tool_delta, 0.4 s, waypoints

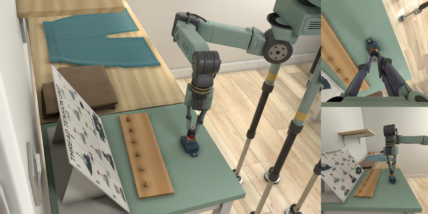R 179 782 879, 0 100 0, 98 0 -17, 17. Camera 885, 6 63 77, 100 -9 0

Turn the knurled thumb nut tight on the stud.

R500500500500500600490
